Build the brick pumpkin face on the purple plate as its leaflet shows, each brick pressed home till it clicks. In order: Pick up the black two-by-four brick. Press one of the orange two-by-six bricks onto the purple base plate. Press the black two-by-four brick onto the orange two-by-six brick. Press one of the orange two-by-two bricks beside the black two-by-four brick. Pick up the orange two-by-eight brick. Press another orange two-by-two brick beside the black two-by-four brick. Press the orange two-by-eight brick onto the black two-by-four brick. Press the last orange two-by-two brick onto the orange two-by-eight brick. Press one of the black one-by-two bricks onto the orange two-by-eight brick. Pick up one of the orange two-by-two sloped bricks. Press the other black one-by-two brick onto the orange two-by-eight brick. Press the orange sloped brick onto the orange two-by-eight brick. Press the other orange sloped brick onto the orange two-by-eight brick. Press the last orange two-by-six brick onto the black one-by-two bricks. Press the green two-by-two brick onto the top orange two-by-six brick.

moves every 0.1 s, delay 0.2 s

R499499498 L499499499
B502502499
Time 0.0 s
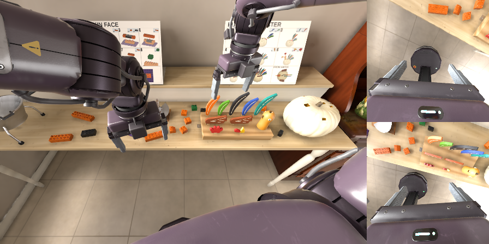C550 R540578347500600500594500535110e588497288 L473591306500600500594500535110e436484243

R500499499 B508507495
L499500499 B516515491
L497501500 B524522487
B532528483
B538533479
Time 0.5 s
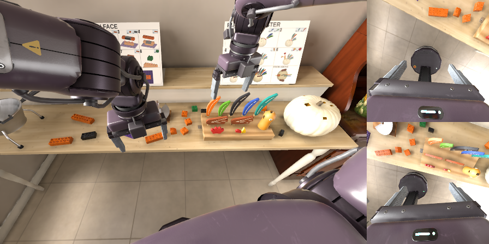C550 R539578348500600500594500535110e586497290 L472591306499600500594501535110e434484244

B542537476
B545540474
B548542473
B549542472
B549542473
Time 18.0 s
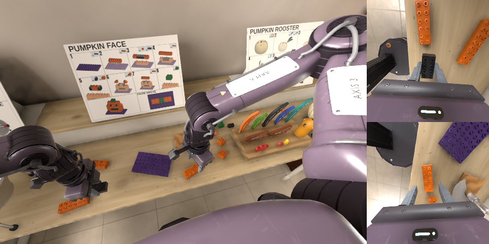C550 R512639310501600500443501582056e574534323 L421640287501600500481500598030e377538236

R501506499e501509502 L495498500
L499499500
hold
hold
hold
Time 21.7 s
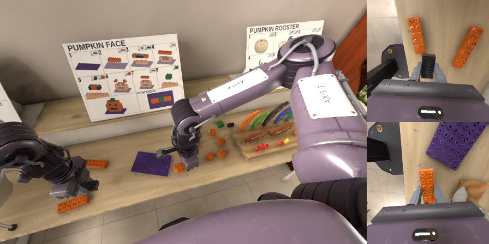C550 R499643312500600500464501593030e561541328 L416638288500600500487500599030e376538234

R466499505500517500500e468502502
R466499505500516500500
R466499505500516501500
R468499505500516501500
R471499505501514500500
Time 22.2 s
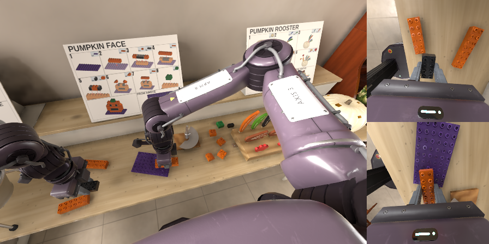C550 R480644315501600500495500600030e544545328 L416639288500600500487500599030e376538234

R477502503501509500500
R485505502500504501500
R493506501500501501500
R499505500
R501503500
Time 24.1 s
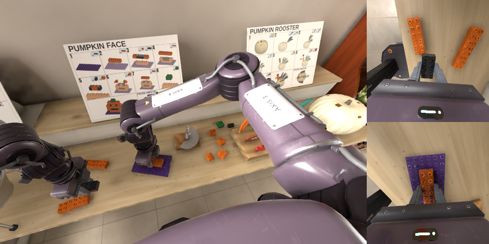C550 R467648317500600500513500599030e534550326 L416639288501600500487500599030e377538234

R502503499
R502504499
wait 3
R502502499
R502499499
R501497499
R501495499
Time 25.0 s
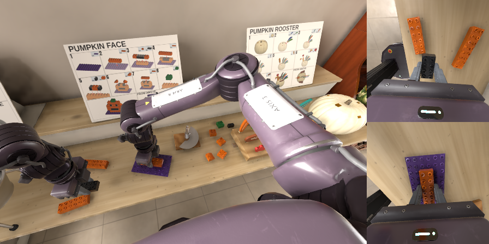C550 R467648318500600500513500599030e534550327 L416639288501600500487500599030e377538234

hold
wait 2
R501499500
hold
hold
R501500499
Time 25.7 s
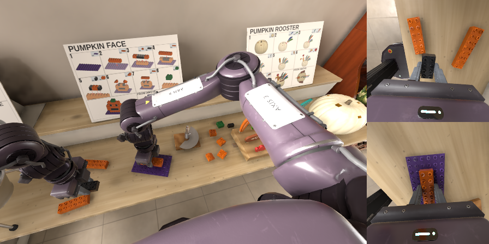C550 R467647317500600500513500599030e534549326 L416639288501600500487500599030e377538234

R501502499
R501503499
R501502500e497500499
R502502500e497498499
R502502499
R501503499
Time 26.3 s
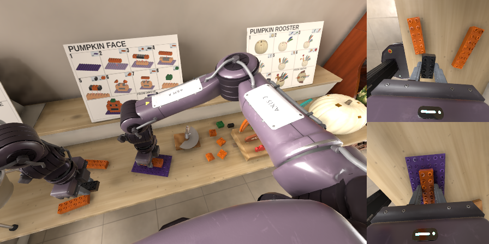C550 R467648317500600500513500599030e534549326 L416639288501600500487500599030e377538234

R501503499
hold
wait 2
R501508499
R501512499
R501515499
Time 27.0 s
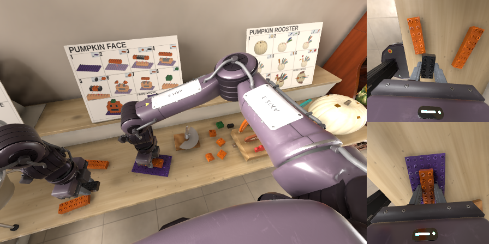C550 R467649318500600500513500599030e533550327 L416639288501600500487500599030e376539234

R501517499
R501515499
hold
hold
R501511499
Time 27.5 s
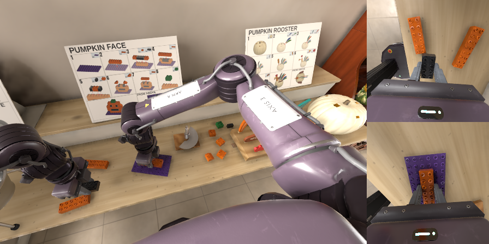C550 R466650319500600500513500599030e532551327 L415639289500600500487500599030e376539236

R501506499
R501503499
R501501499500500500526
R501500499
hold
hold
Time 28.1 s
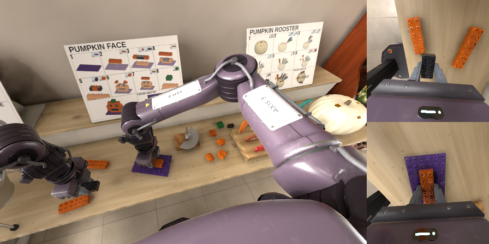C550 R467650318500600500513500599030e533550326 L416639288501600500487500599030e377539234

hold
hold
hold
hold
R502498499
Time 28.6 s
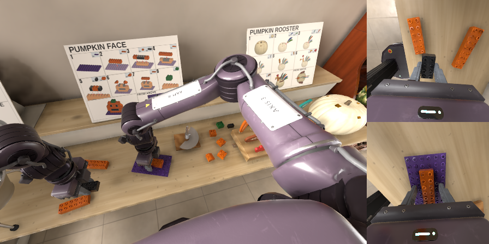C550 R467650317500600500513500599056e533551326 L416639288501600500487500599030e377539234

R502494499
R502487500500501500500
R504475500500503500500e505483500
R509466501500504500500e510470499 L502499500
R523466503500507500500e522470500 L506499502
R536472504500509500485e533472500 L512499505500502501500
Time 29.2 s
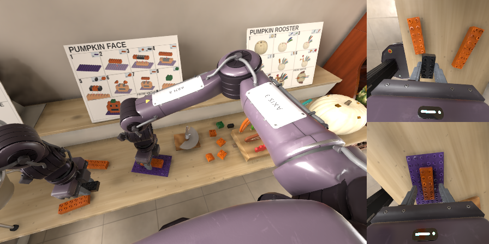C550 R468642317500600500516500599056e537542326 L416639288501600500487500599030e377538234

R545483505499509500500e541480500 L523500512500504501500
R549493506499509500500e544491499 L532501518500505500500
R551499507500509500500 L539500521500506500500
R551500506500509500500 L542500523501506500500
R550499505500510499500 L543500524501507500500
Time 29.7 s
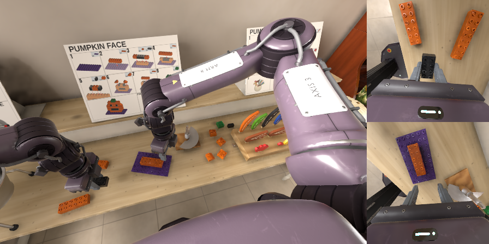C550 R489631321500600500532500595041e560533326 L427639295500600500493500600030e383537249

R550499506500510499500 L544500523500507499500
R550500506500509500500e548503483 L544500523500507499500e534500538
R550500506500509500500 L543501524501507500500
R550499506500509500500 L541500523501506500500
R549501506500509499500 L537501520500505500500
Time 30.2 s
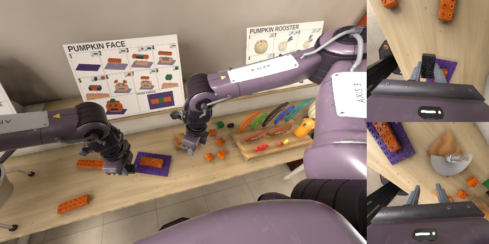C550 R517631325500600500549500587041e588536317 L451639308500600500506500600030e400537270

R547507505500509499500 L528503515500504500500
R542513505500509499500 L517506509
R529520503500508499500 L507506503
R515525501500505500500e506507495 L501506500
R506521499e501505500
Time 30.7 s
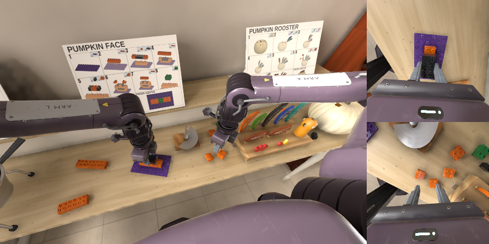C550 R542636328500600500563500577041e607544304 L466642317500600500513501599030e411540279

R502513500501501499500e498506503
R500507499
hold
hold
hold
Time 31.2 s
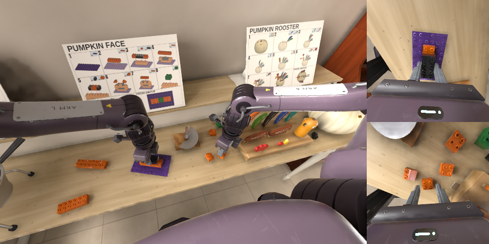C550 R545644329500600500566500575041e607546304 L466642317500600500513500599030e411540279

hold
hold
R499499499 L499500499
hold
R499499498
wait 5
L499501498
L498502498
L498503498
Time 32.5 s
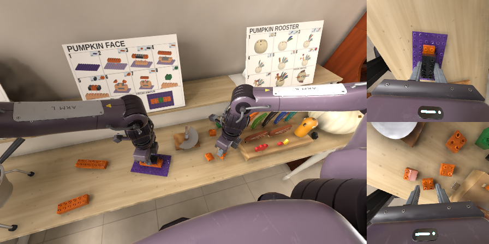C550 R544644328500600500566500575041e607546304 L466643317500600500513500599030e411540279

L499503499
L500502499
L500503499
L500506498
L500510498
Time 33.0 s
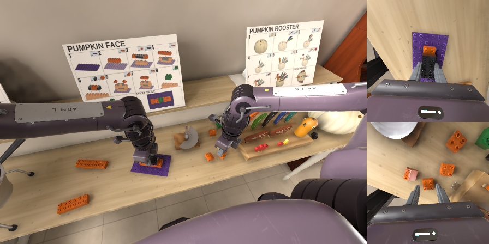C550 R544644329500600500566500575041e607546304 L465644317500600500513500599030e411541280

L500513498
L500515498
hold
hold
hold
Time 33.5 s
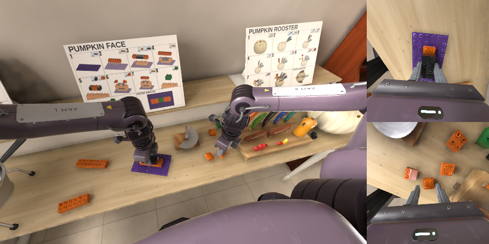C550 R544644329500600500566500575041e607546306 L465644319500600500513500599030e411542281

hold
L499507498
R499499499 L499500500500500500500
hold
hold
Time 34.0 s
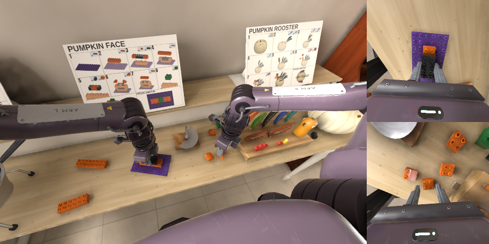C550 R544644329500600500566500575041e607546305 L465645318500600500513500599030e411542280

R500499498
hold
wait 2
L500500498
hold
hold
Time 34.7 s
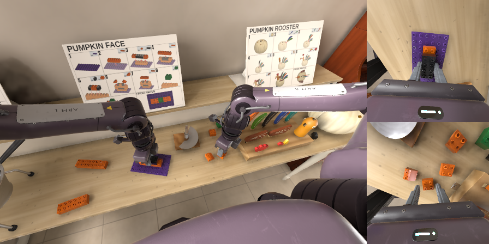C550 R544644328500600500566500575041e607546304 L466645318500600500513500599030e411542279

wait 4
L500497499
L500495499
hold
L499500498
L499502498
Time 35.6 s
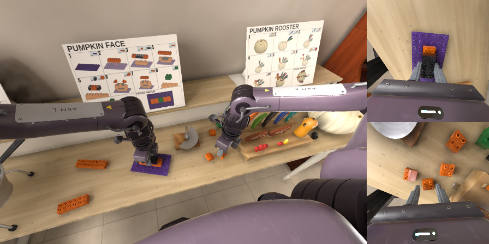C550 R544644328500600500566500575041e607546304 L466644318500600500513500599030e411541279

L499503499
L499505500
L500507499
L500510499
L500512499
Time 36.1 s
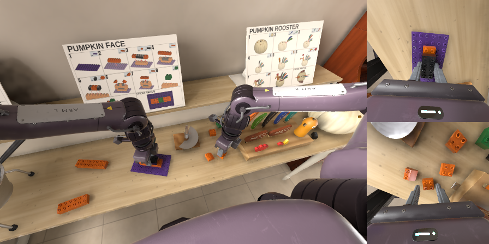C550 R544644329500600500566500575041e607546305 L465645318500600500513500599030e411542280

hold
hold
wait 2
R500501500
R500503501500499500500
R500508501 L500509499
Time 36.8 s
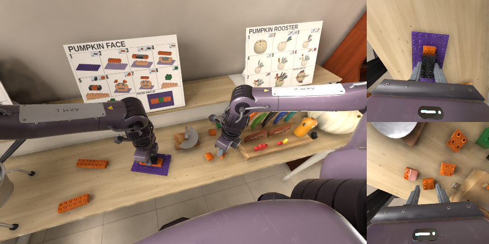C550 R544645329500600500566500575041e607546306 L465645319500600500513500599030e411542281

R500512500e499509502 L500506499
R500513499 L500503499
R500512499 L500501499
R499507499
hold
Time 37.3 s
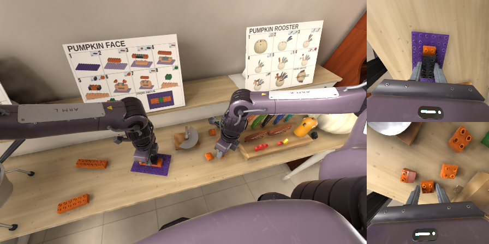C550 R545650329500600500565500576041e606549306 L466645318500600500513500599030e411542280

hold
R500499499500500500460 L499501498500500500526
hold
hold
hold
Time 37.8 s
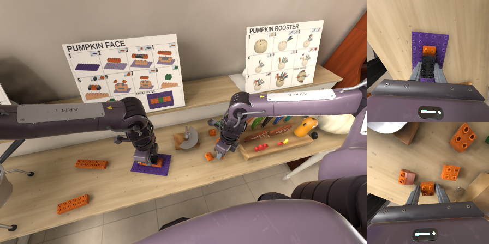C550 R545651329500600500565500576041e606549306 L466645318500600500513500599030e411542280

hold
hold
R499498498 L500498499
R499493498 L500494499
R499486499 L499488498
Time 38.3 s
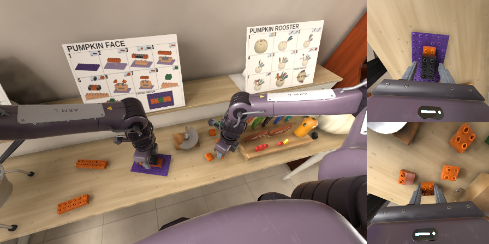C550 R545651329500600500565500576031e606549306 L465645317500600500513500599056e411542279

R495474498500497500500 L491481498
R488465496500493500500 L480477498500499500500
R475465494500490499500 L467485498
R462471491500489499500 L456497498500498500500
R454481490500489500500e463482528 L450503498500498500500
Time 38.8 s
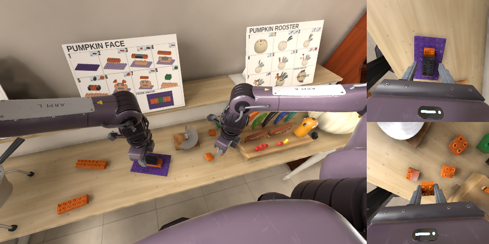C550 R541639328500600500560500580031e604545307 L459637317500600500512500599056e404536274

R451489489500489500500e454479529 L450503498500498500500
R450492488500490500500e451477526 L451502497500498500500
R450493488500490501500e449482521 L452502497500498500500
R450492488500489501500 L452502497500498500500
R450493488500489500500 L452502498
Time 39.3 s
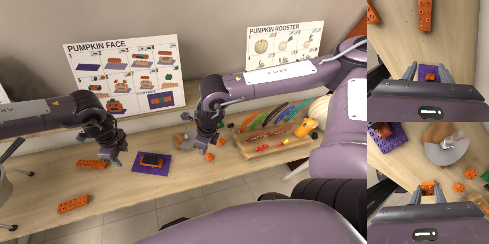C550 R515631322501600500542499591031e581534321 L433638316501600500509500600056e391536261

R450498488500489500500 L452502498500498501500
R451504490500489501500 L454503498
R458516492500490501500e452507505 L462505498500499500500
R466525495500491500500 L473508498501499500500
R479527498500493501500 L485510499
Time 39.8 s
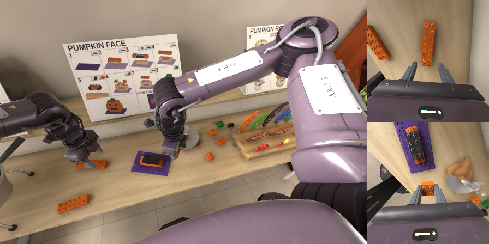C550 R488630317501600500522500598031e553534326 L407640316501600500506500600056e384537252

R490523499500496501500 L495510500
R497515500 L501505500
R499508500
R500504499
hold
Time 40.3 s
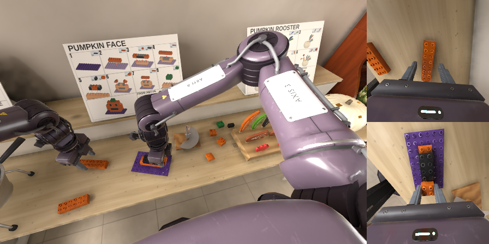C550 R479643316501600500513500599031e544540327 L401644315501600501505499600056e384539251

hold
hold
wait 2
R502499500 L502499499
R503499500 L503499500
L503499500
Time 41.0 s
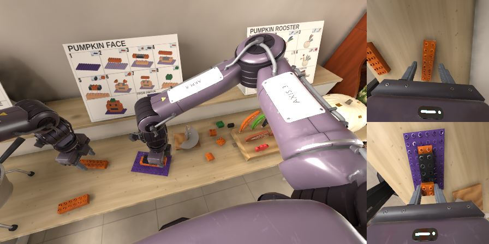C550 R479643316501600500513500599031e544540327 L401644315501600501505499600056e384539251

hold
hold
hold
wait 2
R500500500500499500500
R499500500500498500500
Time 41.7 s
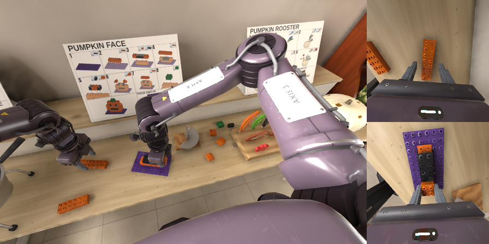C550 R479643316501600500513500599031e544540327 L402644316501600501505499600056e384539252

R499500500
R499500500500501500500
R500501500
R501502499
R501503499
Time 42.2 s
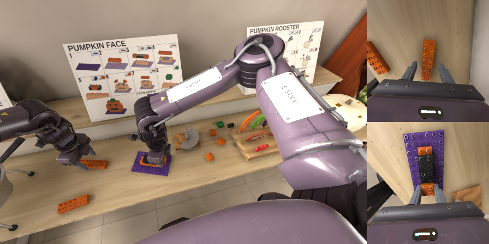C550 R478644316501600500513500599031e543541327 L402644316501600501505499600056e384539252

R501503499
R501504500
R501506500
R501506500
hold
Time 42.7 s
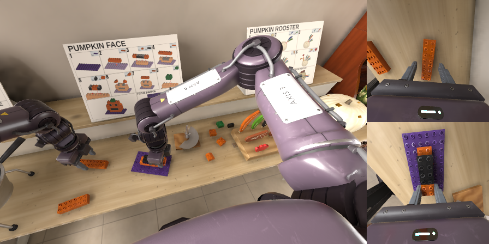C550 R478645316501600500513500599031e542542328 L402644316501600501505499600056e384539252

R501506500
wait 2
L501507499
R501505500 L501514499
R501503499 L501516500
R501501499 L501514500
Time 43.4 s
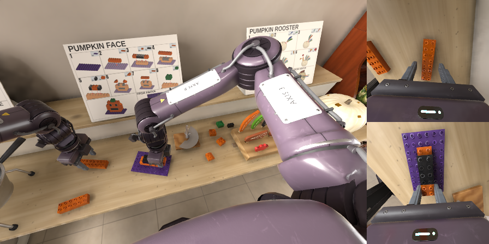C550 R478645317501600500513500599031e542542328 L402647316501600501505499600056e384541253

L500507499
hold
L501499499
R502501499500500500525 L501499500500500500460
L501499500500500500460
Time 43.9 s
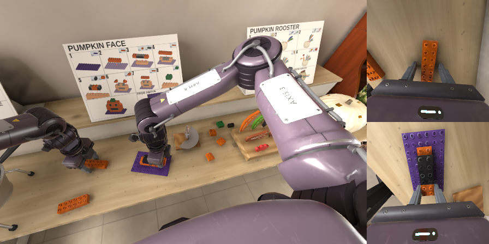C550 R478645316501600500513500599031e542542327 L402652315501600501505499600056e384543253

L501499499500500500460
hold
L501499499500500501460
L501499499500500501469
R501498500 L501498499
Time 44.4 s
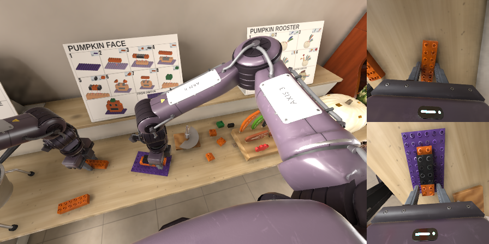C550 R478646316501600500513500599056e543542327 L402652315501600500505500600031e384543253

R501493500 L501494499
R501485500 L501488498e502492501
R505473501500504501500e509484498 L500480493
R511463503500508501500e518479497 L499473487500501500500
R525466508500512500500 L498476480
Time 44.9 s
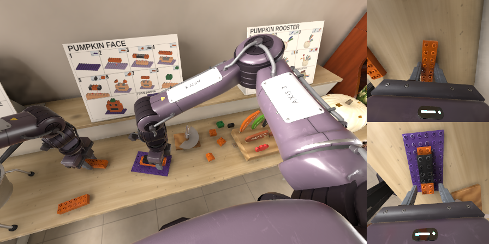C550 R479641316501600500513500599056e545538327 L402648315500600500505500600031e384539251

R539475513500514500500 L497483478500501500500
R546488517500514500500 L498489483
R549500519500514500500e546502494 L499492489499501500500
R550505520500515499500e545505492 L500496494
R550505520500515499500e545505488
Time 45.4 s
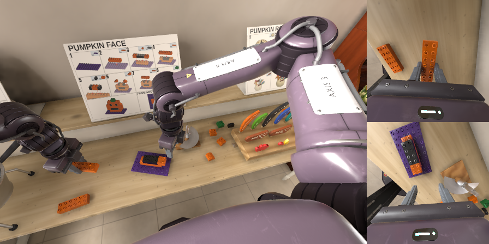C550 R496628324500600500537500593056e568533325 L400638306500600501507499600031e379536242

R550505519500514500500e542508485
R550504518500514500500e541509483
R550504518500515500500e537509481
R549505519500515500500e534510480
R549507519500514499500e529511481
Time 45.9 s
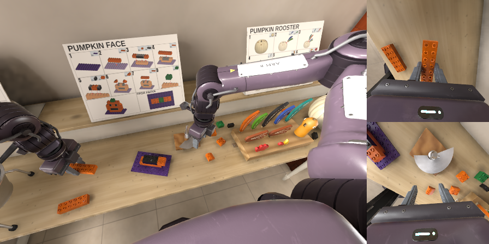C550 R524631335500600500561500579056e593538315 L400638305500600500507500600031e379536241

R546511517501514499500e523512483
R535519513501512500500e514511489
R521524507500509500500
R510521503
R503515500
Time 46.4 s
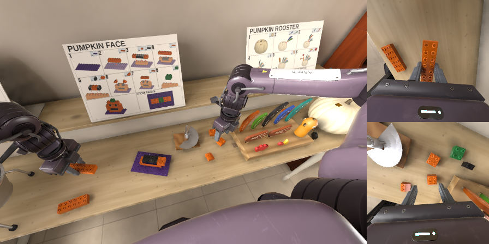C550 R546638344500600500579500561056e604544307 L400638305500600500507500600031e379536241

R500507499
hold
hold
R500499499
hold
